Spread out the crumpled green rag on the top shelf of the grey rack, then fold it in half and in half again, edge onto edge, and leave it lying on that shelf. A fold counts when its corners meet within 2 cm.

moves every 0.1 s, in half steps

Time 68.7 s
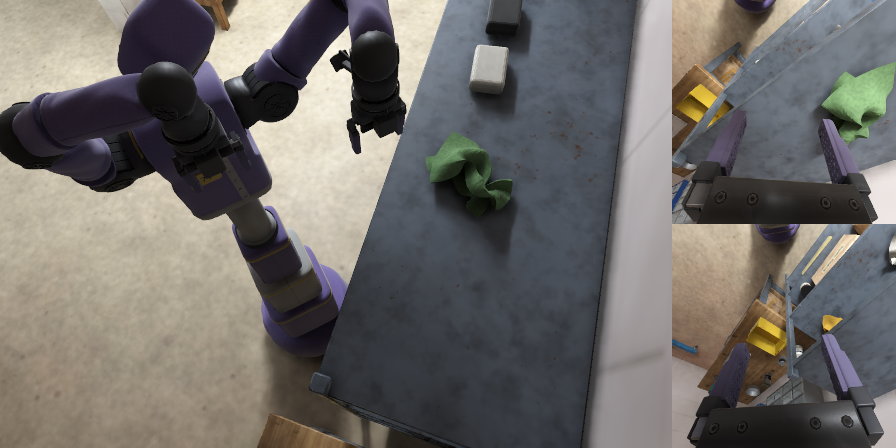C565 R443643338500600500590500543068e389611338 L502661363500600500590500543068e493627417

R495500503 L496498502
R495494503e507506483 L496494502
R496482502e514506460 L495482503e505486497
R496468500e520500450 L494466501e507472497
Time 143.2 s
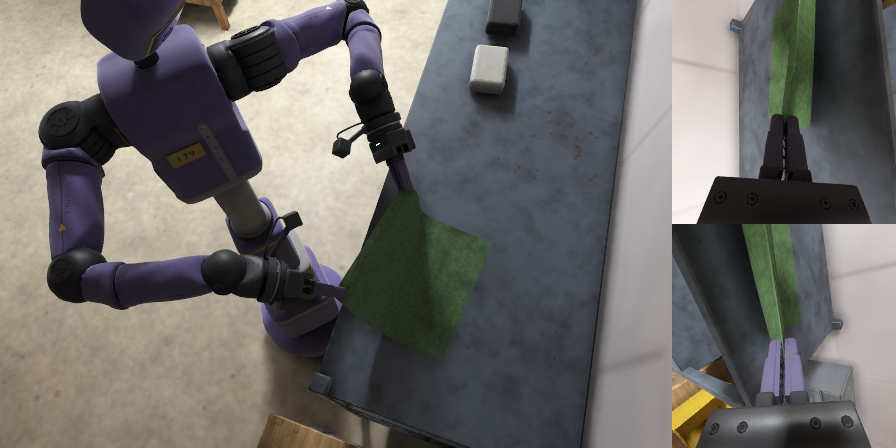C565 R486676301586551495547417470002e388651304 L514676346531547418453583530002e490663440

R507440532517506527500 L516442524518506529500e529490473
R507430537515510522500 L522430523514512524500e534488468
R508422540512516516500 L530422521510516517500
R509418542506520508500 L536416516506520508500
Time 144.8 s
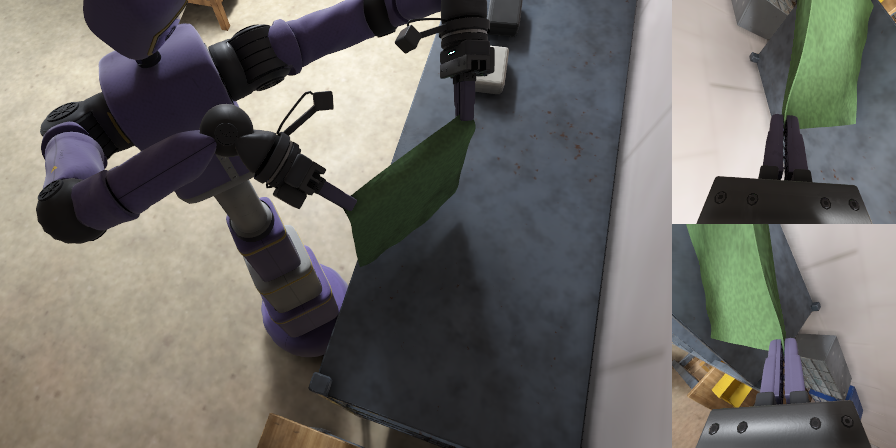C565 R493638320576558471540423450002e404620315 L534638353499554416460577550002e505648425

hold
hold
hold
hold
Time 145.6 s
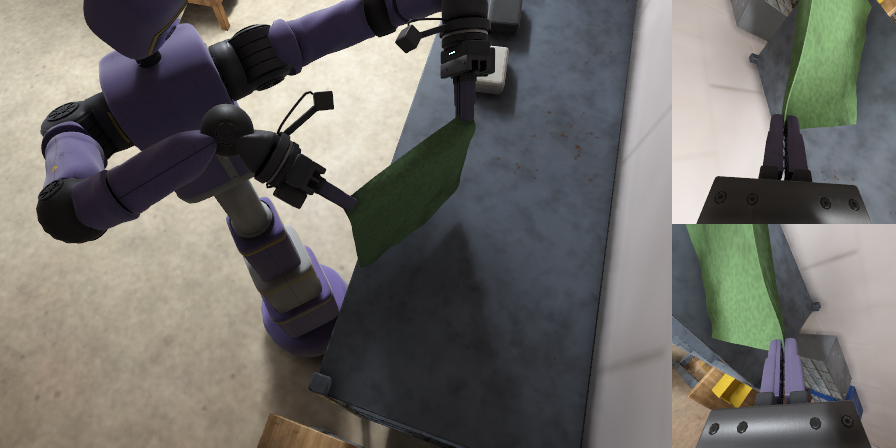C565 R493638320576558471540423450002e404620315 L534638353498554416460577551002e505648425

hold
hold
hold
hold
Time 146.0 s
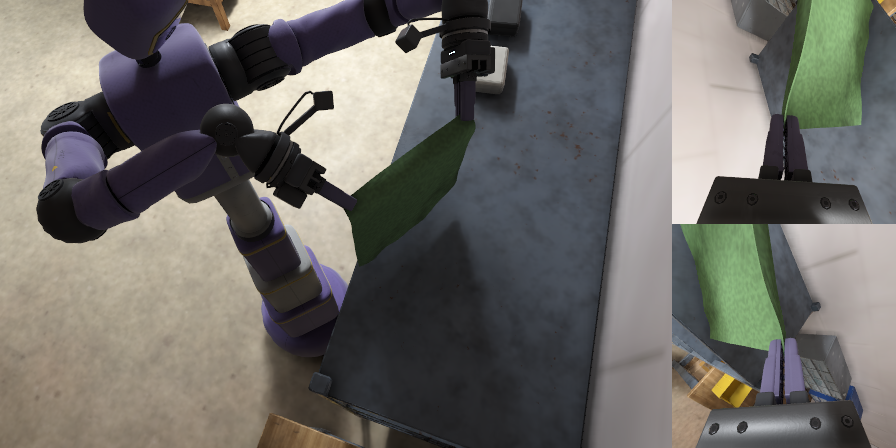C565 R493638320576558471540423450002e404620315 L534638353498554416460577551002e505648425

hold
L495498503
Le503506488
hold
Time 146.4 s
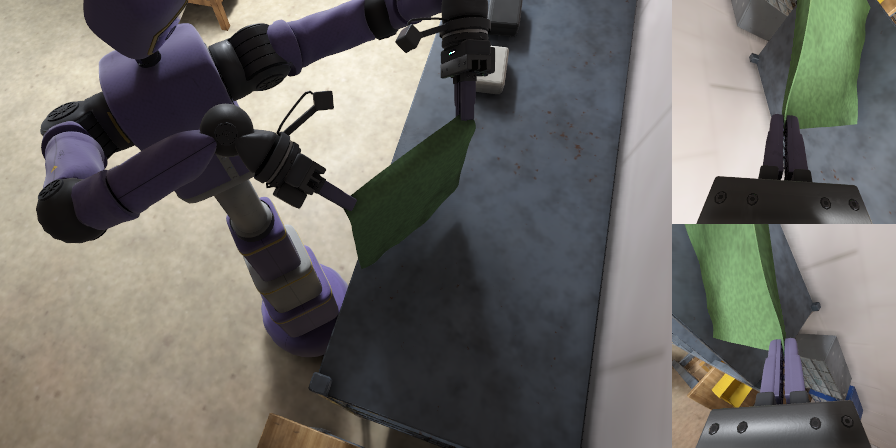C565 R493638320576558471540423450002e404620315 L534638353498554416460577550002e505649424

Le505510487
hold
L495498503e506510484
Le507510481
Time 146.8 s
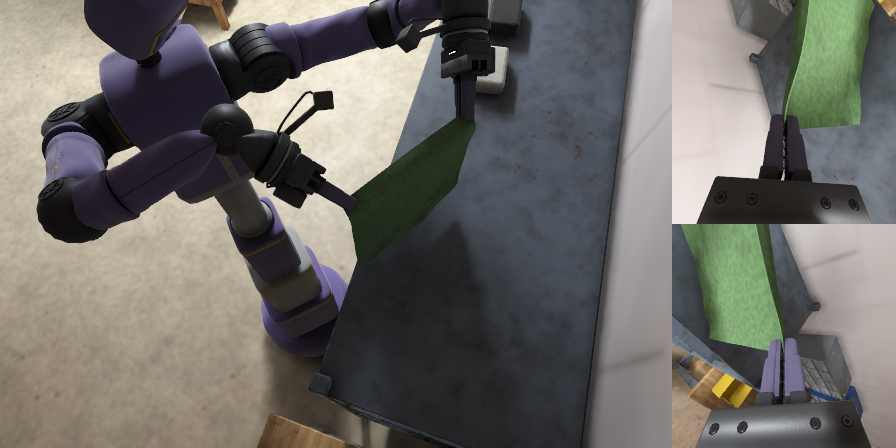C565 R493638320576558471540423450002e404620315 L534638353498554416460577550002e506651421

Le507508481
R496500500499500498500 Le506512480
R498506496498500496500 L498506496498500496500
R504514489496500495500 L504516489496500495500
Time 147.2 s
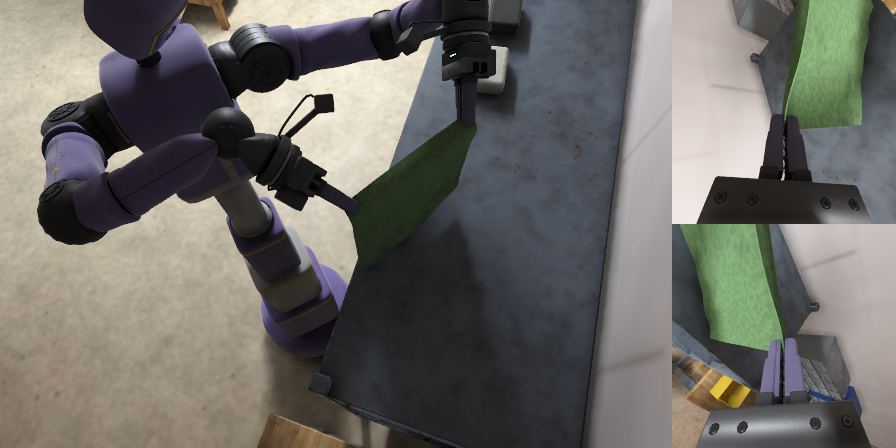C565 R493639319577557471539422451002e404620314 L535639352499554416461578550002e507655418

R515528475489500492500 L514528478491500491500e498526487
R525540464486500489500 L526538466486500489500e498534481
R533544453485500487500 L536544454483500488500
R540546445484500485500 L541546447484500485500
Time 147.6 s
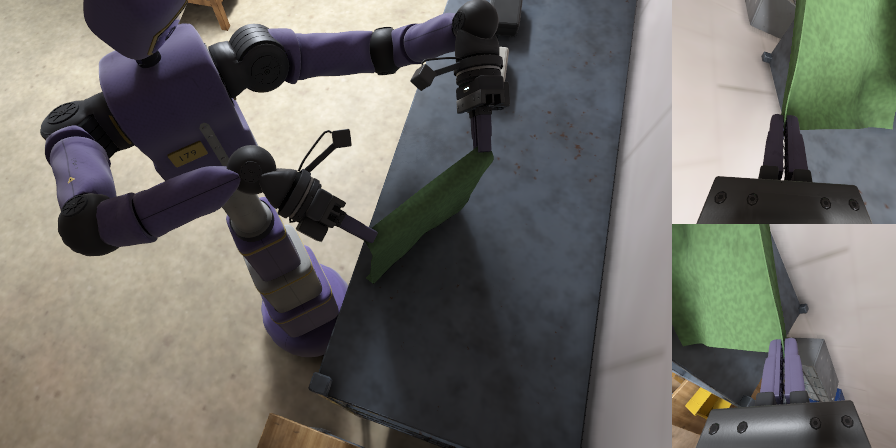C565 R499647312580549466534416458002e406627313 L541647345502546411467584543002e506661414

R539550443485500487500 L541550447485498487500
R538554449486500489500 L538554451486498489500
R533558453489500490500 L534558455489500490500
R530560457492500493500 L531560458492498493500
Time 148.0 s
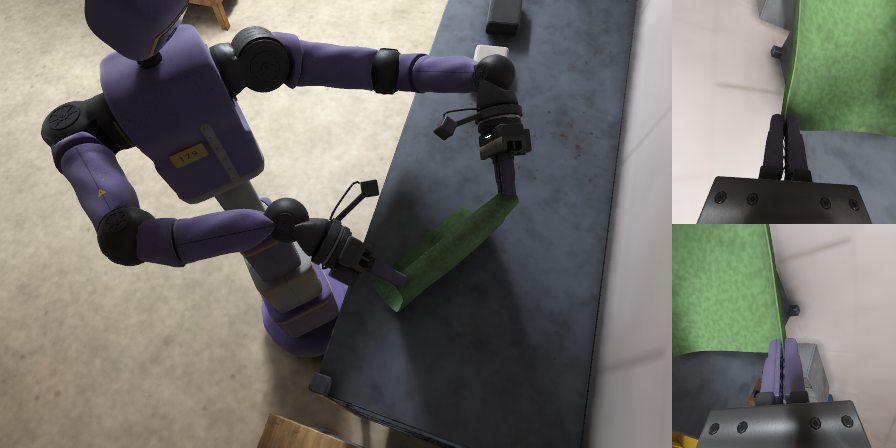C565 R510661298584538462526409467002e412638314 L552661331505536407474591533002e506666407

R524558462496500495500 L527560463496498495500
R518556469 L521556470
R512544479 L513542481
R504526489 L505526491
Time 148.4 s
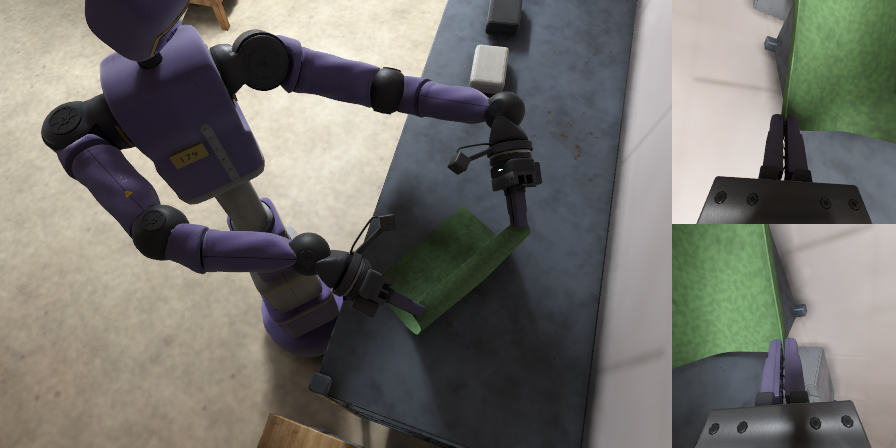C565 R516672291585537462525409468002e419647319 L557672324506534406475591532002e506669398

R496512500 L497512499
R489502505
hold
hold
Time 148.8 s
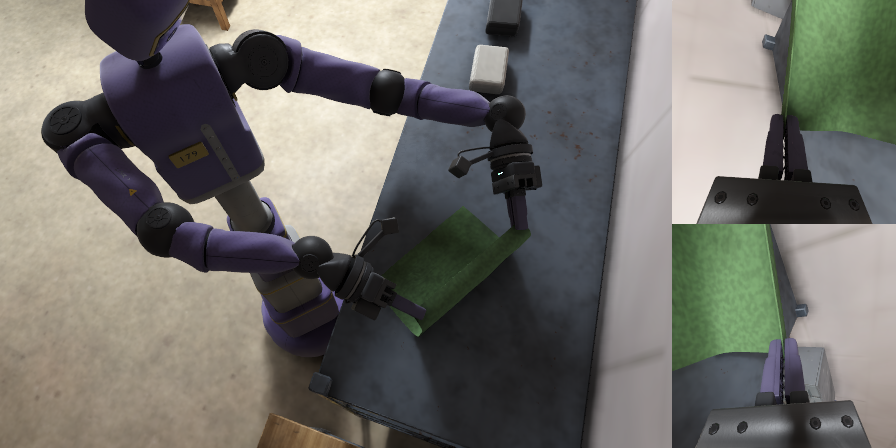C565 R516673290585537462525409468002e420648320 L558673324506534406475591532002e506669396

hold
hold
R489500505
R486500507 L490498503
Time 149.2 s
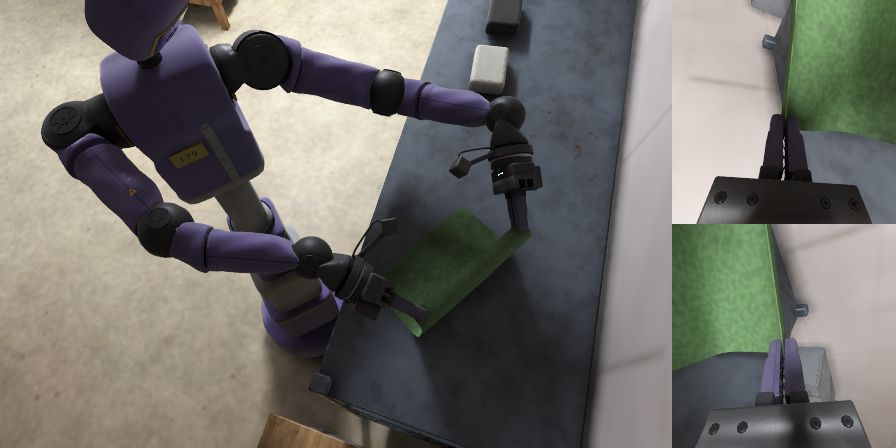C565 R516673290585537462525409468002e420648320 L558674324506534406475591532002e506669396

R484498508 L488496503
hold
hold
hold
hold
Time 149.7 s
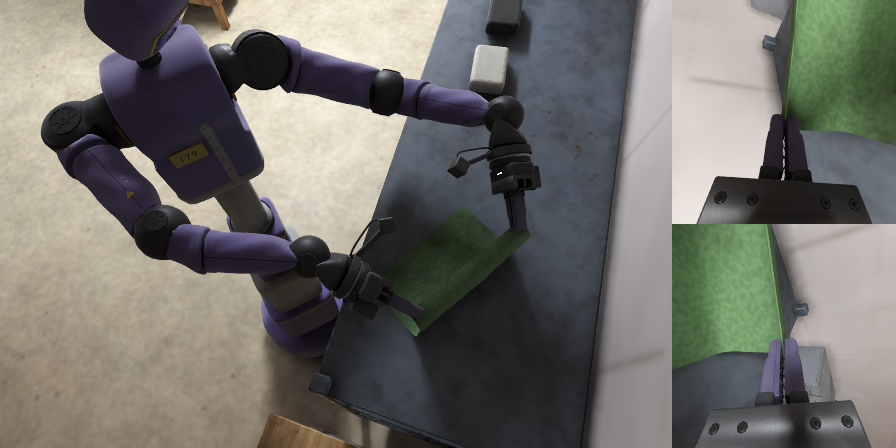C565 R515673291585537462525409468002e419648319 L557673324506534406475591532002e506669397

R491500504
R489500505
R484504512501500502500 L486502511503500501500
R479510521504500505500 L480508523506498504500
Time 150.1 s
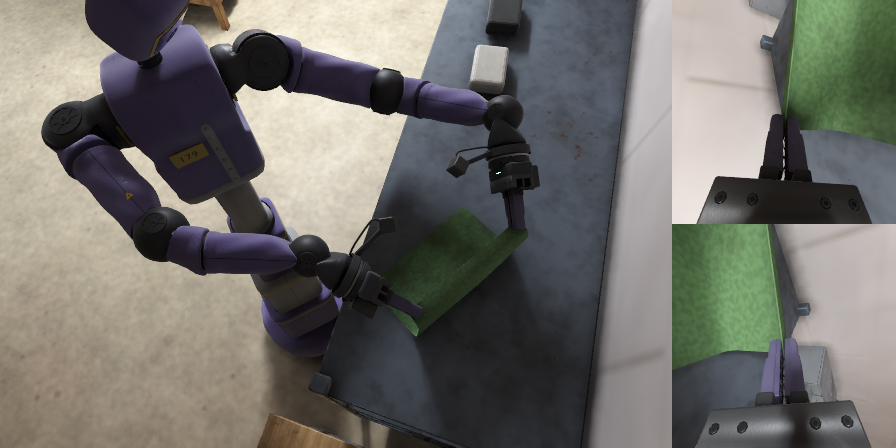C565 R515674291584537462526409468002e418648319 L557674324506535407475591533002e506669398

R469520537511500510500e489490492 L470518539511498510500
R460530550518498514500 L459528553516498515500
R457536554521498516500 L455534559520498515500
R456542552522498518500 L455538555521498516500
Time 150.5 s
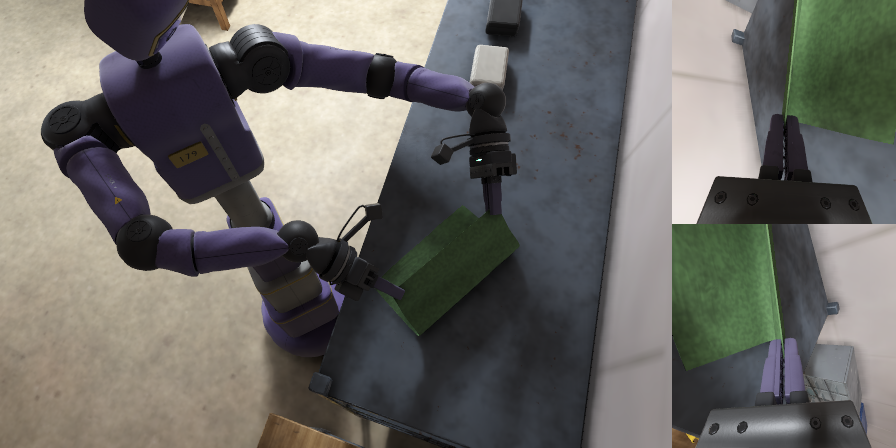C565 R508681302580551469536418456002e414647315 L549681336503548413465582544002e503671409

R462544545519500517500 L460540546519500517500
R466544536519500516500 L467542538519500516500
R472542529515500513500 L473540531515500513500
R475536523509500509500 L476536525511500508500
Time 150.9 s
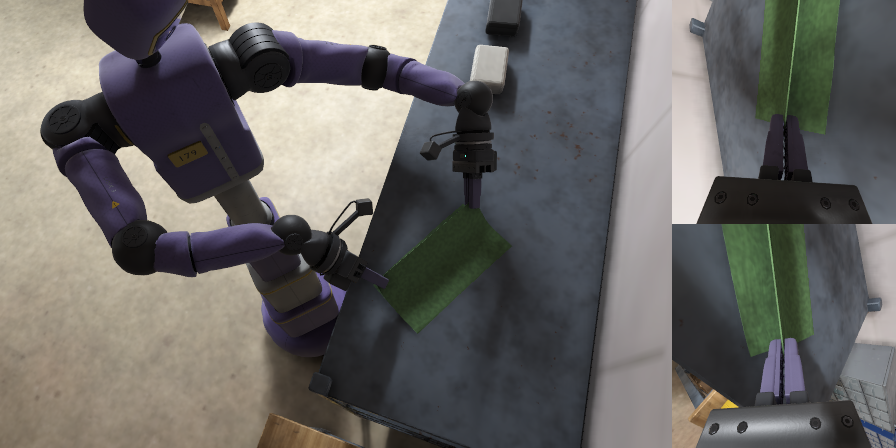C565 R502691309574562476544428447002e411649313 L543690343498558419456572553002e501673416

R480524518504500505500 L482524518506500504500
R486514511 L486514511
R490508507
hold
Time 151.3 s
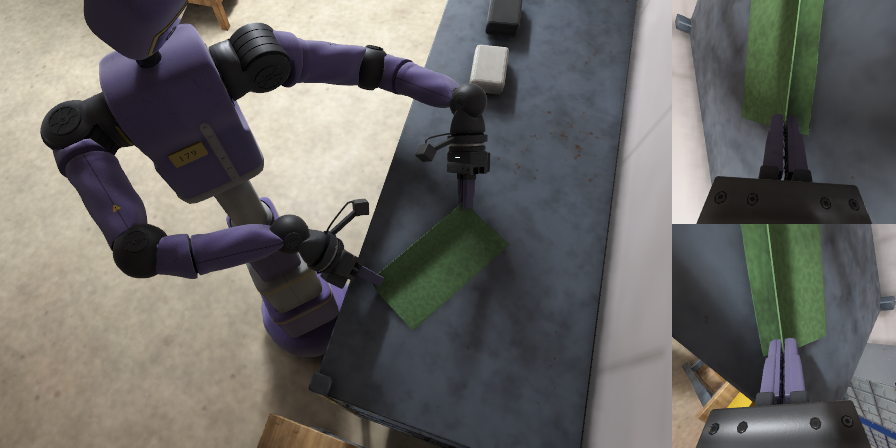C565 R500694311574564477544429446002e410651313 L542693345497560420456571555002e499675418

hold
hold
L495498504
R496496500
R497496499
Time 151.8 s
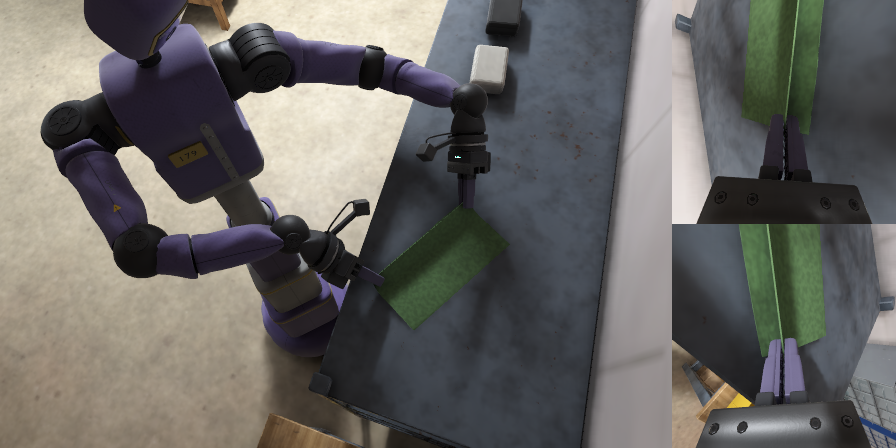C565 R501694311574564477545429446002e411651313 L542693345497560420456571555002e499675418

hold
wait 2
R494498501500500500512 L495498503500500500512
hold
hold
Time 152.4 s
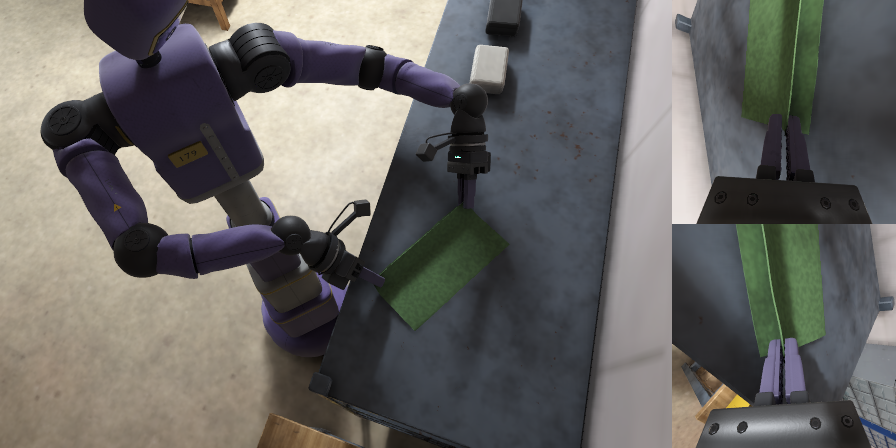C565 R501693310574564477544429446009e411651313 L542693345497560420456571555012e499675418

hold
hold
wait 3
R491496504 L495494507
R484492503 L496488515
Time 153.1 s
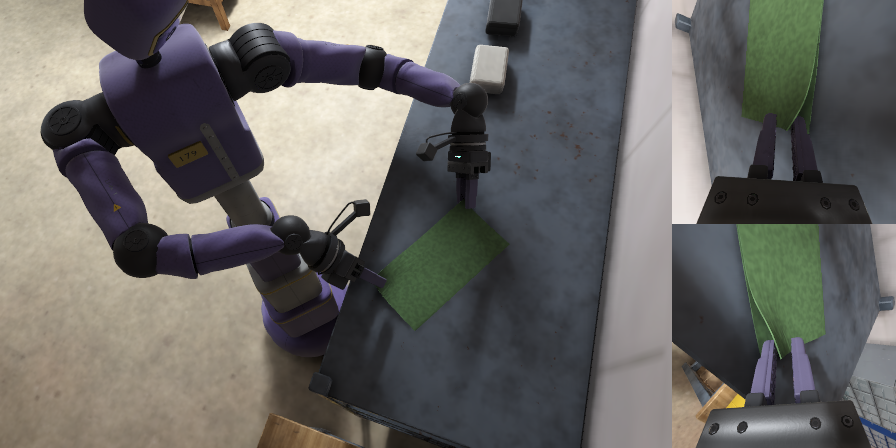C565 R501693310574564477545429446014e411651313 L542693345497560420455571555014e499674418

R475486503 L498484523
R467480505 L499478529
R459474502500500500516 L499476525502494504508
R448470498 L494474512504486509500
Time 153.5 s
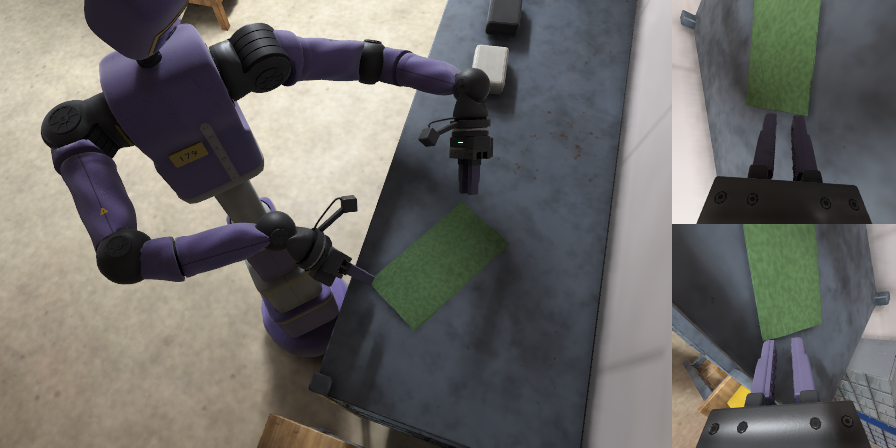C565 R495689311574564477545429446015e405648310 L543689351498560420454570554014e499673421

R440468491503500501527 L490472498507480514516
R434470478 L488470488508474516500
R433476466500500500500e442476481 L485472483509472518509e507488497
R433480457e442476486 L483480479509472518500e516472497
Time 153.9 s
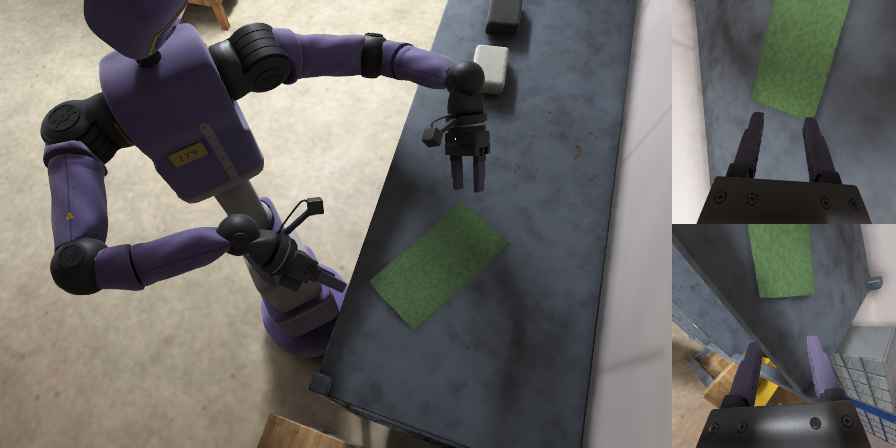C565 R481683306574564477545429445042e391643305 L542683348505565424436560548038e500670421

R435484453 L482488477509472518509e517468498
R436486451 L482496477510472520500
R435486452 L481498474510472520508
R434486450 L478500473509472518500
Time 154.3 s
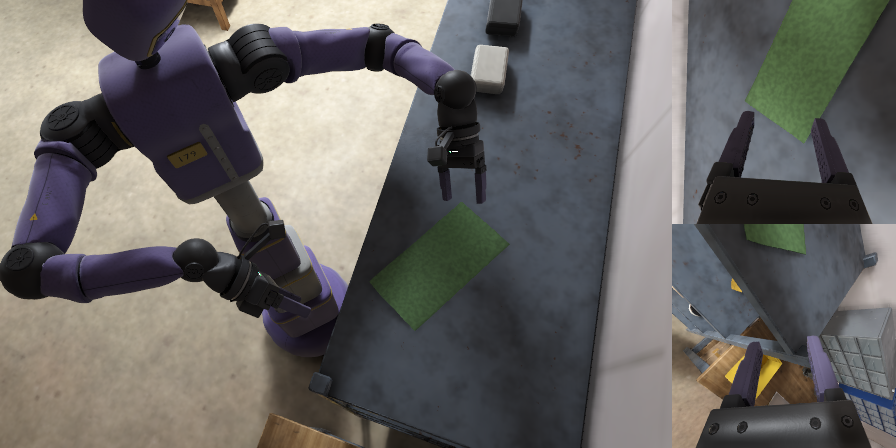C565 R467680295574564477545429446042e376640303 L539682342510572431419546536055e504663420

R441486455500500500506 L477500475507472519508
R455488466 L477500475507472519500
R470494479 L480502476509470518505
R485498492 L482504480509470518500
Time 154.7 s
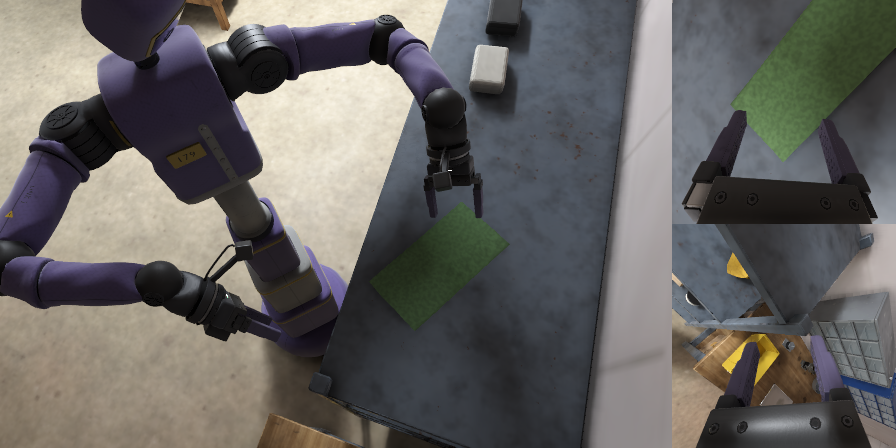C565 R458677287574564477545429446048e367638304 L535683335514578439407532519068e507656416

L481504478509472518500
L478506477510472520500
L477508475508472521500
L478506473508472516500e495538434
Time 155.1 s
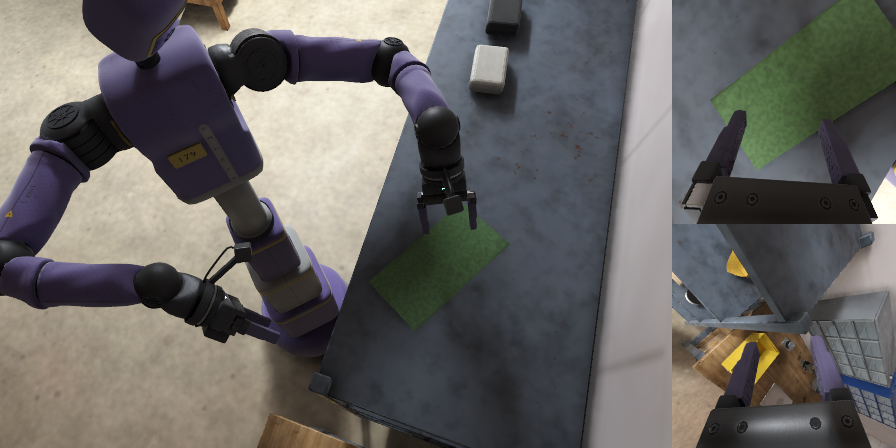C565 R458678286574564477545429446048e367638304 L532684330514584447402518502068e508661406

L478504473508472516500e478564413
L477506475509472518500e461576395
L479510479509474518500e457558401
L483508484507480514500e464532424
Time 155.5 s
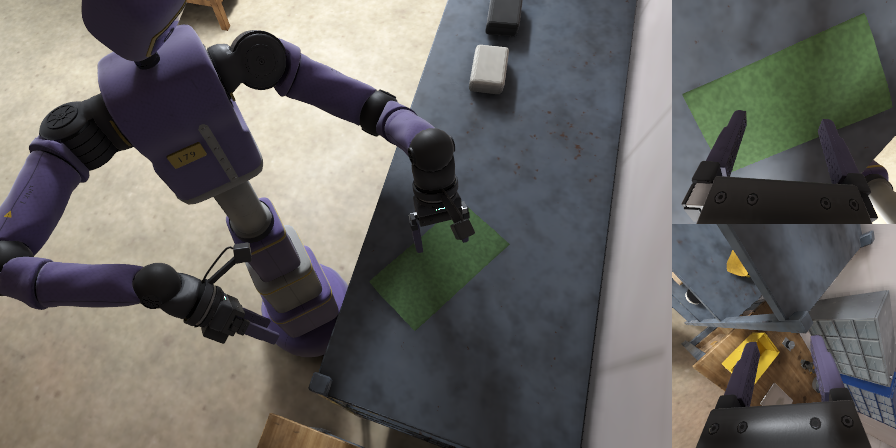C565 R457678286574564477545429445048e367638304 L528686323512589457402504479068e501675387

L487504491504488509500e477514451
L491502500
L495500504500498500500
hold
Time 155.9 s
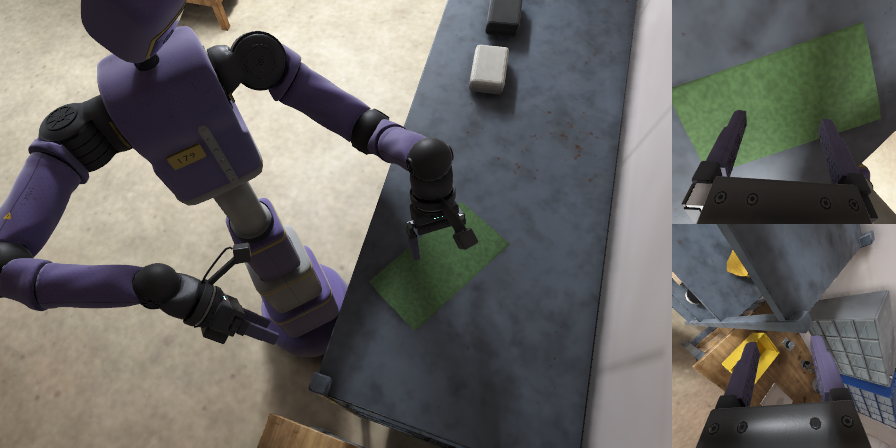C565 R457678286574564477545429445048e367638304 L526687322511591459403500474068e498677381

hold
hold
hold
R497500504 L497498499
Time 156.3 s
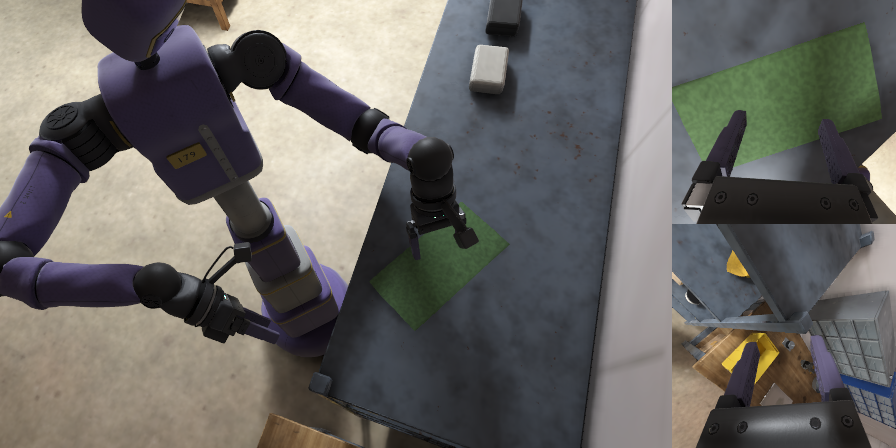C565 R457678286574564477545429446048e367638304 L526687322511591459404500474068e498677381

R497500504
hold
hold
R495500504 L498512501
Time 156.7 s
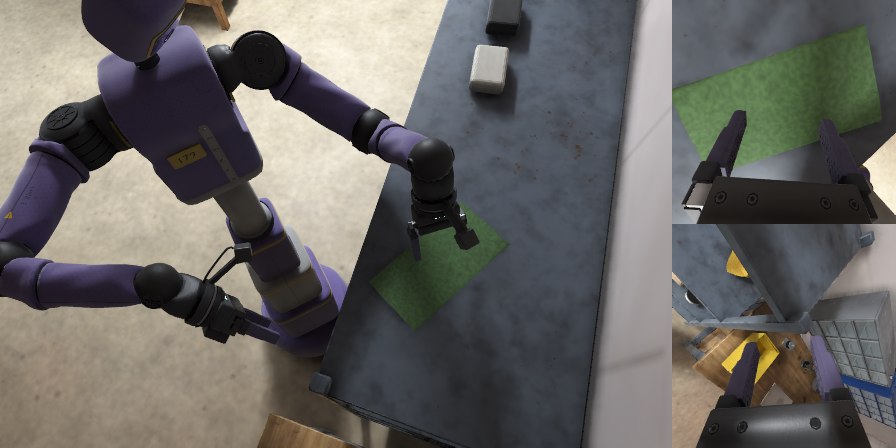C565 R458678286574564477545429445048e367638304 L527687321511591459404500474068e498677381

L502526495
L503534492
L501536493
L499528498
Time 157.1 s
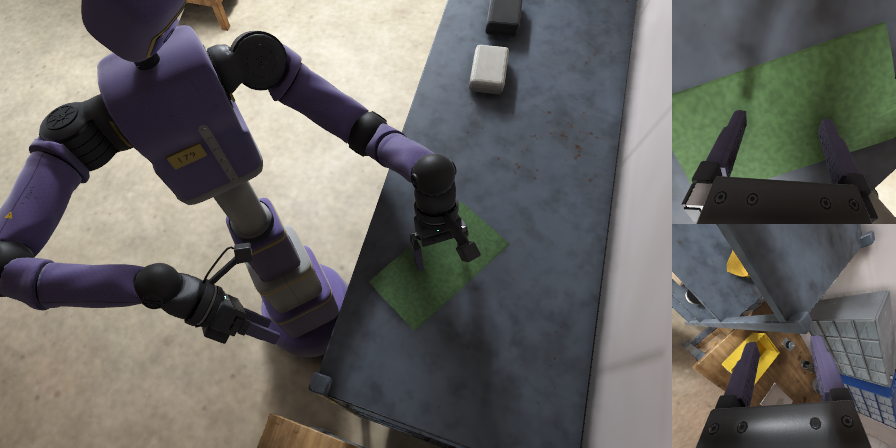C565 R458678286574564477545429445048e367638304 L528694319511591459404500474068e497679381

L496518502
L492506502499508498500
L487502500500516500500
L485502496502524499500
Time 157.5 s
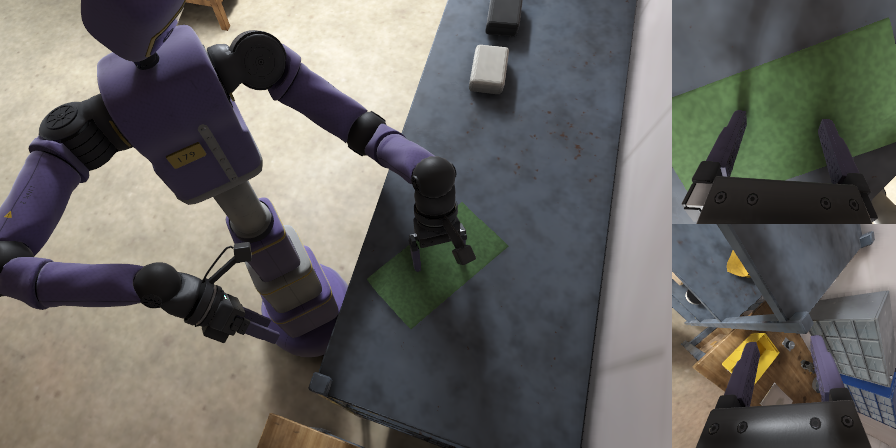C565 R457678287574564477545429446048e367638304 L527696319508590458402500482068e496680382

L481502493502532499500
L480502494500534500500
L478502495500534500500
L478502495502536499500
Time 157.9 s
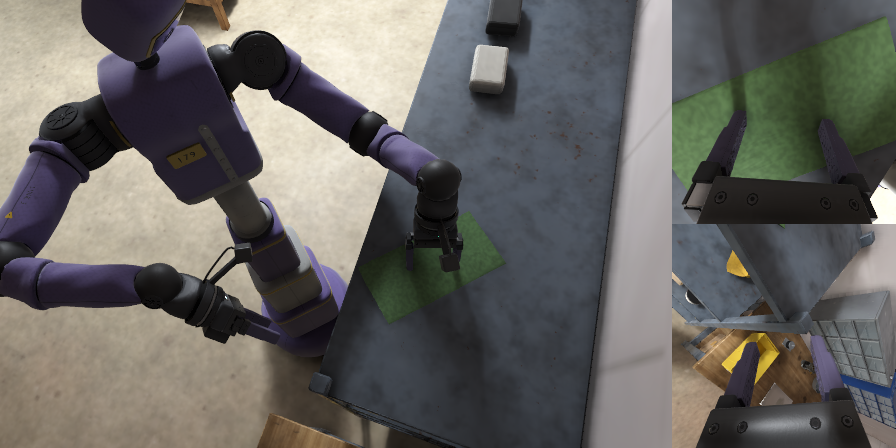C565 R458678286574564477545429445048e367638304 L524696317498590457400500504068e497678381

L479502497502536499500
L479502497499534498500
L479502497499534498500
L479502497502534499500
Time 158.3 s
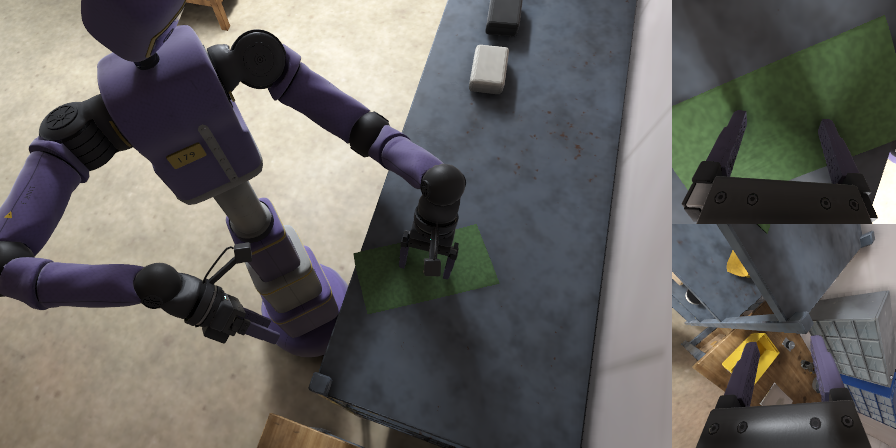C565 R458678286574564477545429445048e367638304 L520696316486591460406500533068e498676379

L478502495502536499500
L480502494500536500500
L479502497500534500500
L477502498499534498500
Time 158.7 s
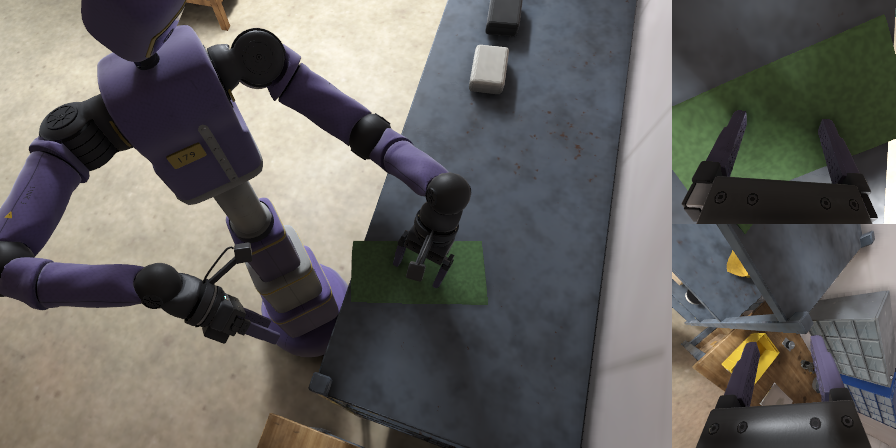C565 R458678286574564477545429445048e367638304 L517696315477591465416499554068e498674376

L479502497499534498500
L482502500500528500500
L487502500500520500500
hold
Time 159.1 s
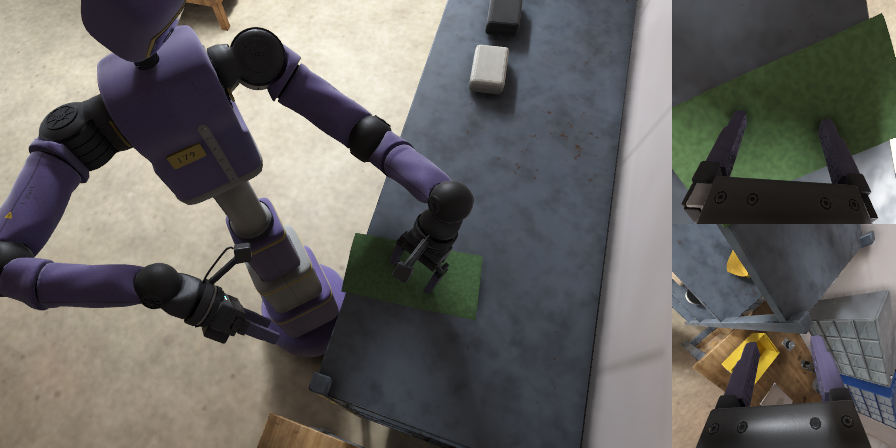C565 R457678286574564477545429445048e367638304 L514696314470591470429500570068e498671373

L492502502499504498500
L493502503
hold
hold
L495492503
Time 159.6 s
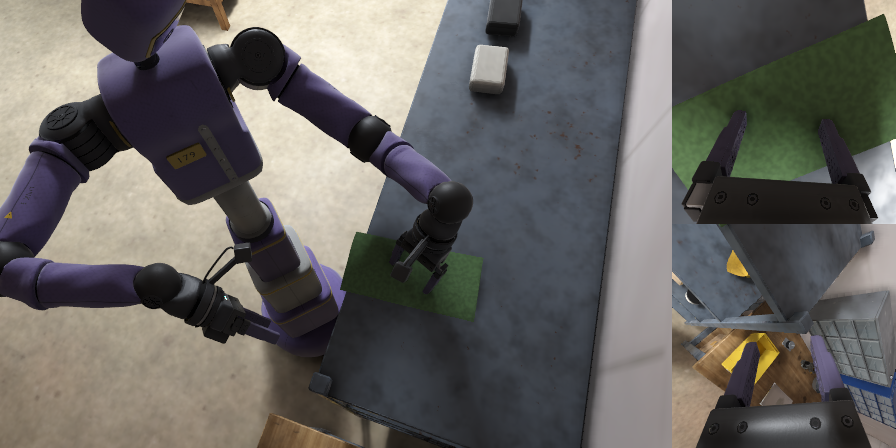C565 R458678286574564477545429445048e367638304 L514696314470591470430500571068e498671373

L495482503
L493472503496496495500e507490505
L488468503489494490489e511496519
L484476503483492484500e506512526
